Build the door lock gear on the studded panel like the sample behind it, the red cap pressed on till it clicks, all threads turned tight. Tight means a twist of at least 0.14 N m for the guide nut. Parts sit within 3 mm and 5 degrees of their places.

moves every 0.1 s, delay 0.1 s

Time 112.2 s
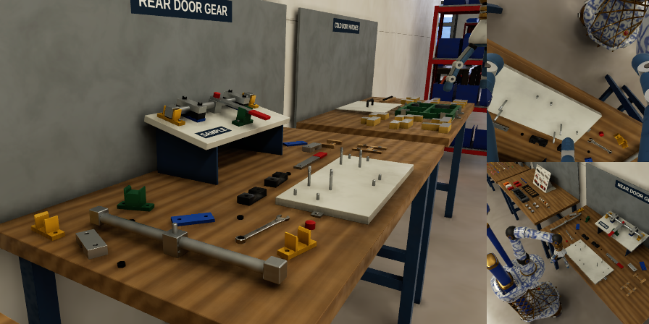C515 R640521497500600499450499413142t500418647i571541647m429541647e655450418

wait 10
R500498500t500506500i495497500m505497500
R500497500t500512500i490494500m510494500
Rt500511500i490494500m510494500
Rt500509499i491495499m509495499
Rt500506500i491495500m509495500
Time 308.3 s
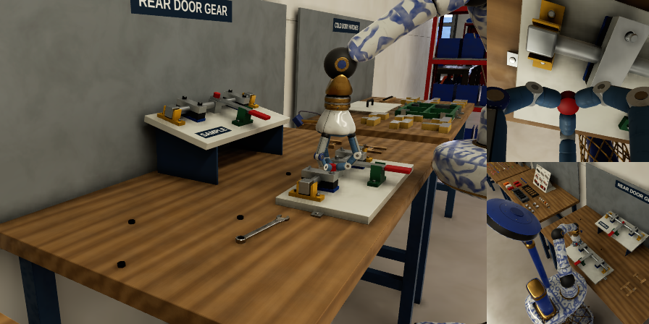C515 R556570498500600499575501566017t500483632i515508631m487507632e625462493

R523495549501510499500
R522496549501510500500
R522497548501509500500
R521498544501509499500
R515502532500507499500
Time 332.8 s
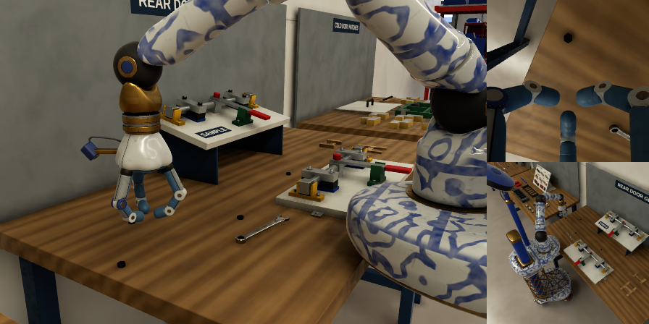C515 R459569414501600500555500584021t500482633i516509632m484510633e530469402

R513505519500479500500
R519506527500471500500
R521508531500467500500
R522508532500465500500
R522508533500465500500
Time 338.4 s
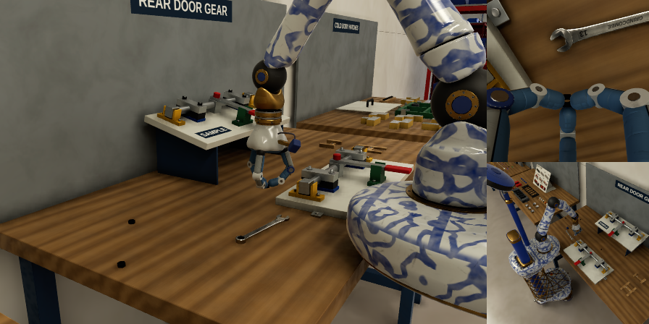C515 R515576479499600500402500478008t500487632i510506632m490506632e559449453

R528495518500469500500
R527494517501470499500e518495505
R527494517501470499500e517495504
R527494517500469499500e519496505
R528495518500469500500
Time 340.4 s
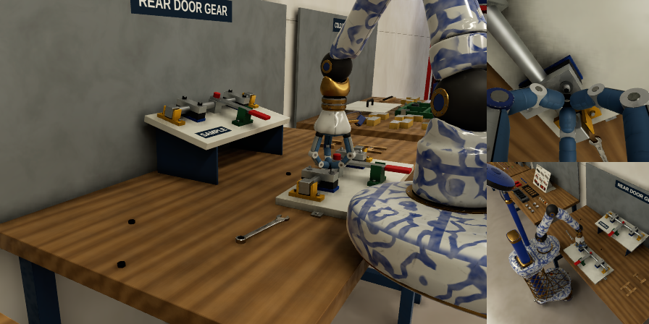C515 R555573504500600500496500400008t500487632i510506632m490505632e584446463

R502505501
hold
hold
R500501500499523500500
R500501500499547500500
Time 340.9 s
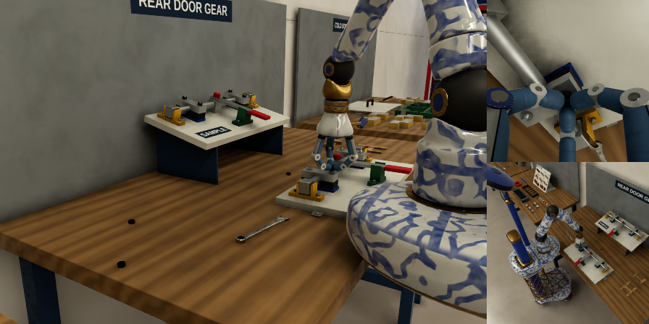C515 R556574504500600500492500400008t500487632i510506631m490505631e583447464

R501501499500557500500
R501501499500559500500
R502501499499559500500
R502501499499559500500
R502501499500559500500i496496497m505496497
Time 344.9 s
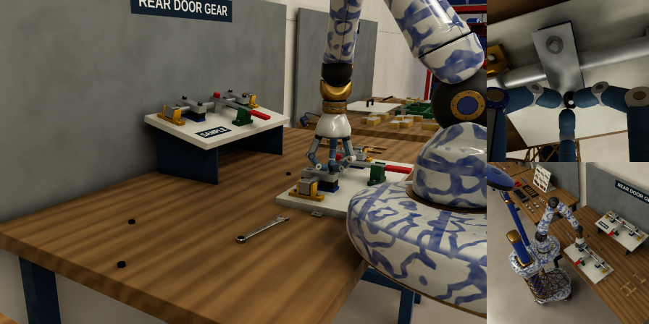C515 R555575504500600500590500544016t500484631i514507632m486507631e557449452

R501499499500445500500t500499501i501501501m499501501
R501500499500445500500
R501500500499445500500m499501501
R500500500499445500500
R501500500500445500500i500501500
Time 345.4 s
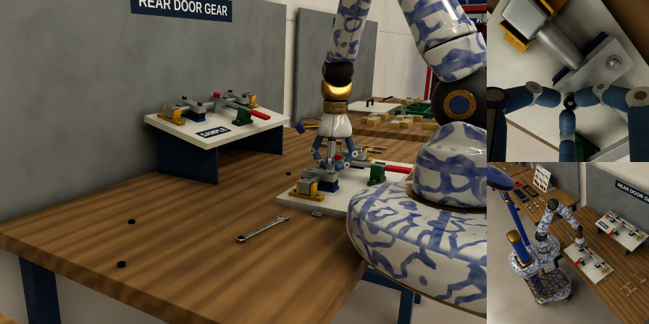C515 R555575503500600500509500600018t500483632i515508632m485508632e565447456

R501500500500445500500
R501500501500445500500
R500500501500445500500m500501500
R500500500500445500500
R501500500500445500500e508500504
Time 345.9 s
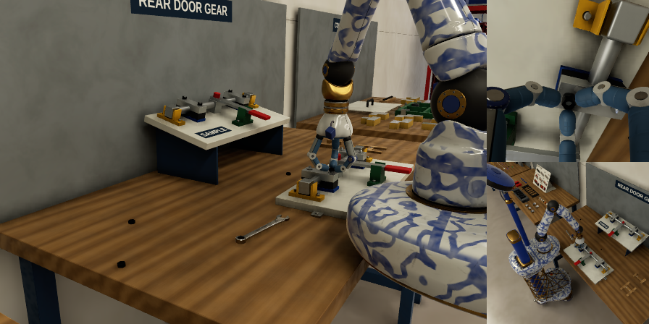C515 R556575504500600500419500559019t500483632i515509633m485508632e572446459

R501500501500445500500
R500500501500445500500
R500499501500445500500
R500500501500445500500
R499500500500445500500
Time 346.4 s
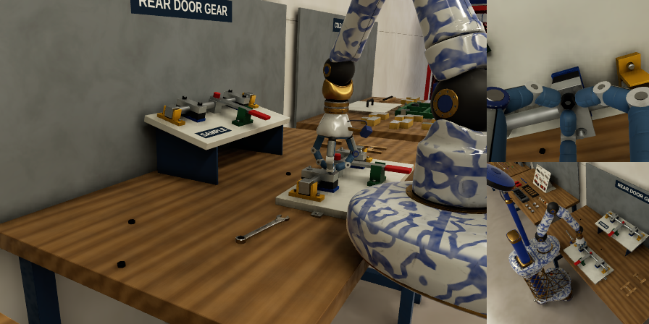C515 R556575504500600500408500461019t500483632i515509633m485509632e577447461

R500500500500445500500
R500500500501445500500
R500500500501445500500
R499500500500445500500
R499500500500445500500
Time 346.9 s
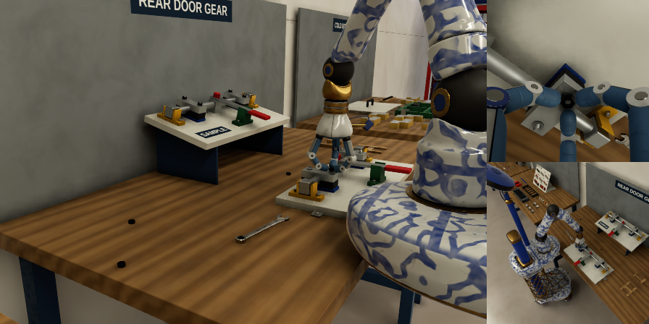C515 R556575504500600500496500400019t500483632i515509633m485509632e584447465

R499500500500445500500
R499499499500449500500e522505511
R500499500500468501500
R501499501500488501500
hold
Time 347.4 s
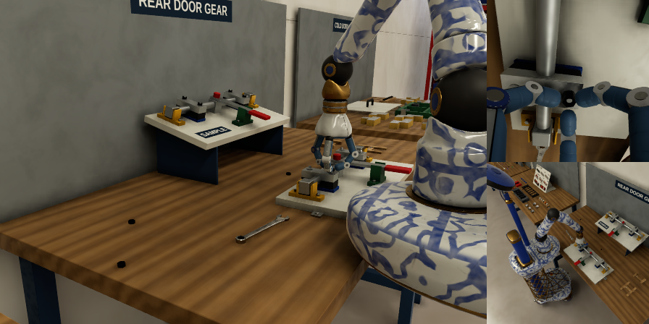C515 R556575504500600499561500421019t500483632i515509633m485509632e591449468

hold
R500501500500500500500t500502500i498498500m502498500
Rt500505500i496497500m504497500e504502503
R500500500500503500500
R500500500500510500500t500504500i499500500m504498500
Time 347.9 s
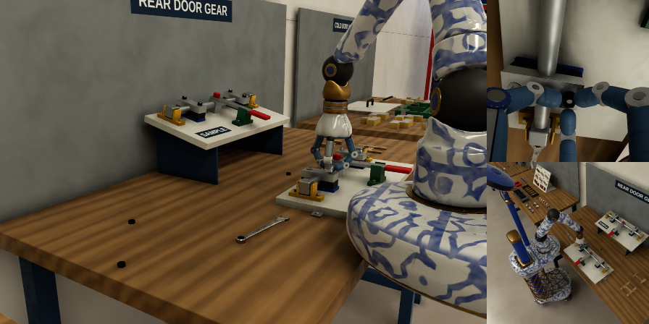C515 R555575504500600499562499421013t500486632i513507633m488507633e592449469

R500500500500528500500t500504500m504498500
R500500501500545500500t500499500i499500499m501500500
R501500500500554500500t500501498i494497496m503497497
R501500500499556500500t500504496i490495494m507495494
R501500500499556500500t500505497m507495494
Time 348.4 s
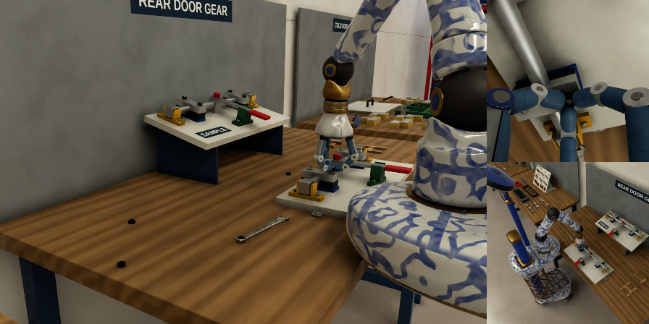C515 R556575504500600500497500400009t500488632i511506632m490506632e587448466

R501501500500556500500i493495496
R500501500500556499500t500506497i493494495m509496494
R500500500499555499500t500506496m510496493
R501501499499555500500
R501501499500556500500
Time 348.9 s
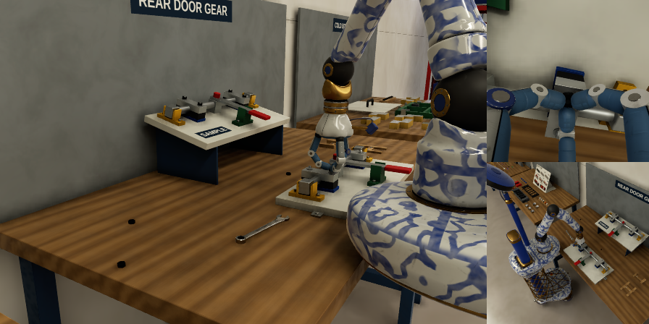C515 R556575504500600499412500452008t500488632i510507632m490505632e580447463

R501501499500556500500
R500501498500555500500
R500501498499555500500
R500501498499556500500
R500501498500556500500i493493494
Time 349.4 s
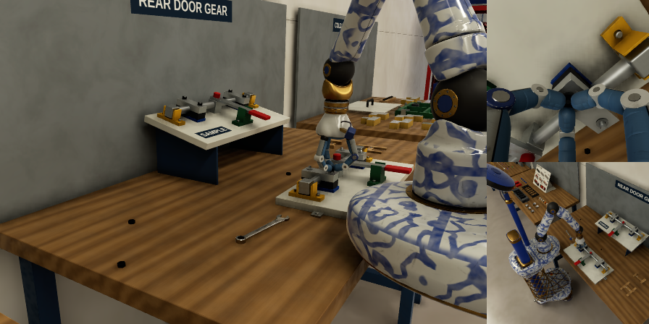C515 R556575504500600500414500551008t500488632i510507632m489505632e574447460

R499501498500556500500
R499501498499555500500
R499501498499555500500
R498501498500555500500
R498501498500556500500i494492495
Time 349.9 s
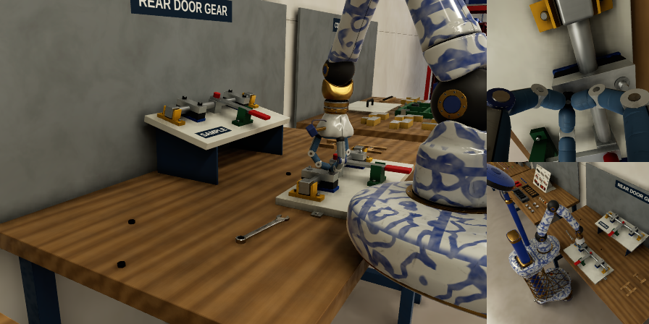C515 R556575504500600500501500600008t500488632i510507632m489505632e567447457

R498501498500556500500e489502496
R498501498499555500500
R498501499499555500500
R498501499500556500500
R498501499500556500500
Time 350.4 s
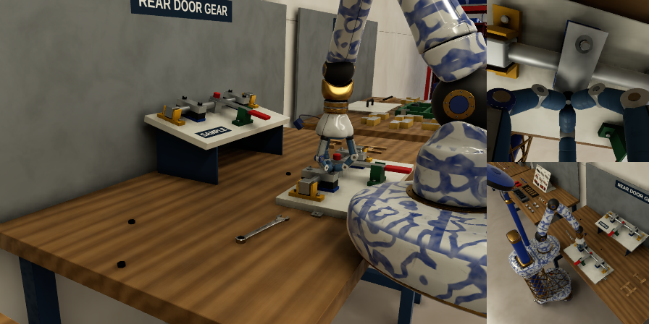C515 R555575504500600499587500550008t500489631i511506632m489506632e561448454

R498501499500555500500
R498501500500555499500
R498501500500555500500
R498501500500556500500
R498501500500552500500
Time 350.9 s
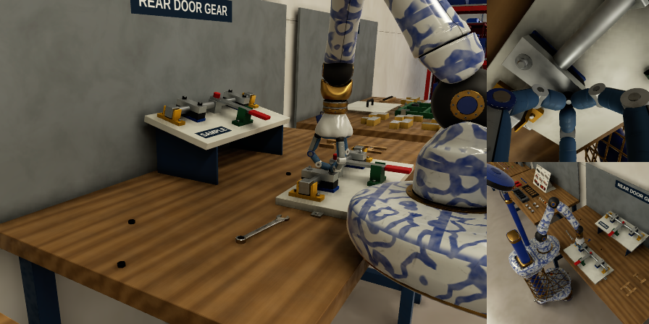C515 R555575504500600500587500451008t500489631i511506632m490506632e552451450

R498501500500532500500
R499501500500512500500
hold
hold
R499501500500498500500t500504497i494494495m507496494
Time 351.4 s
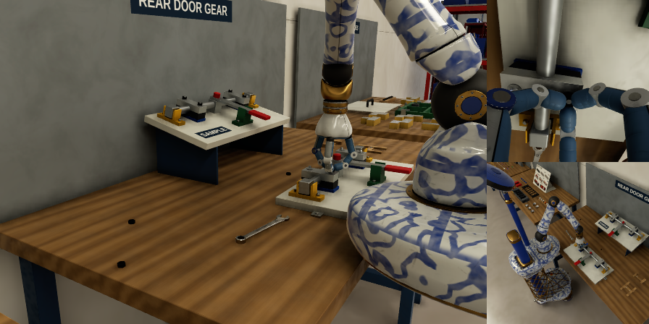C515 R555575504500600500561500420008t500489631i511506632m490506632e549453449

R499501500500496500500t500501499i498498498m503499498
R499501500499492500500t500499500i501500500m499500500
R499501500499486500500t500498500i501501500m499501500
R499501500500470500500t500497500i502501500m498501500
R499501499500454499500t500497500i502501500m497502500
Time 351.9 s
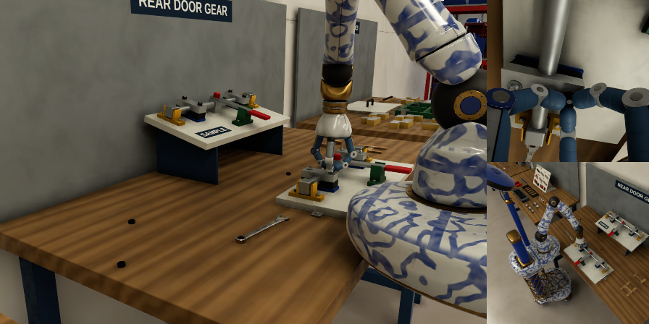C515 R555575504500600500573500432010t500488631i512508632m489506632e551452450

R499500499500446499500t500497500i503501500m497502500
R500500499499444500500i503501500
R500500499499444500500
R501500500500445500500t500499500i500500501m499501500
R500500500500445500500t500499501
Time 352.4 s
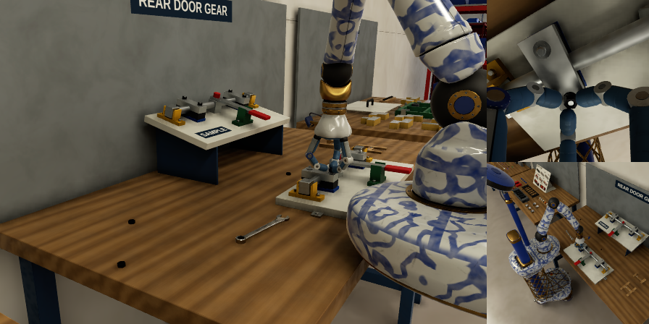C515 R555575504501600500594500534018t500484631i516509632m486508632e560449454

R500500499500445500500t500499501i499499500
R501499500500445500500t500499501m499500501
R501499500499445500500
R501500500499445500500
R501500500500445500500
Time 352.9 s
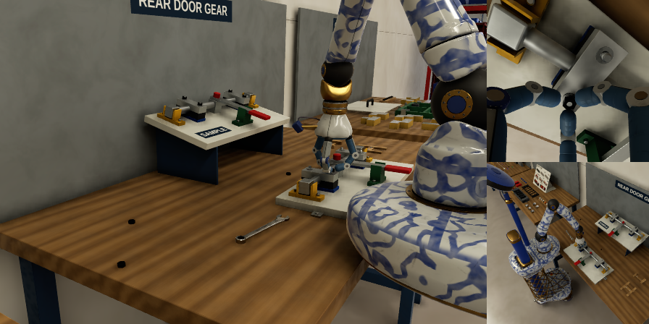C515 R555575504500600500529500596019t500483633i515509633m485509633e567447457

R501500499500445500500
R501500500500445500500
R500500501500445500500
R500500501500445500500
R501500500500445500500
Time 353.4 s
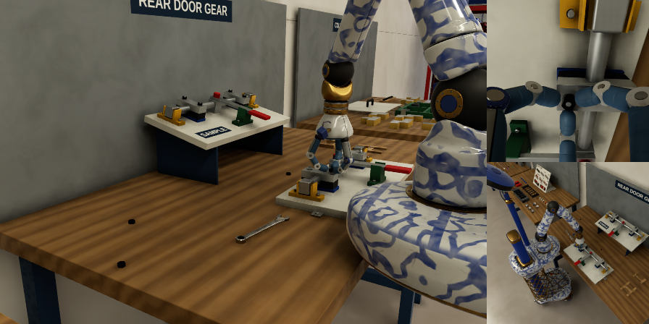C515 R555575504500600500433500574019t500483633i515508633m485509633e574447460

R501500500500445500500
R500500500500445500500
R500500501500445500500
R500500501500445500500
R500500501500445500500
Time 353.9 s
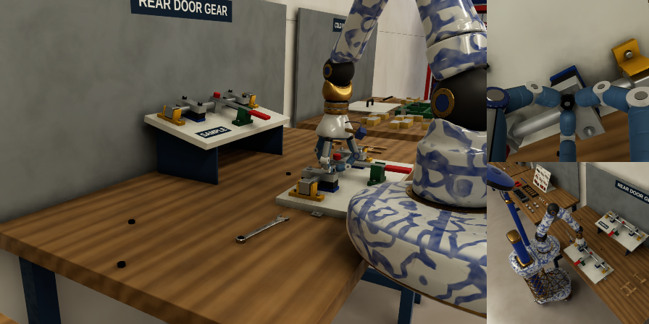C515 R556575504500600500402500481019t500483633i515508633m485509633e580447463

R500500500500445500500
R500499500500445500500
R500499500501445500500
R500500501501445500500
R499500500500445500500
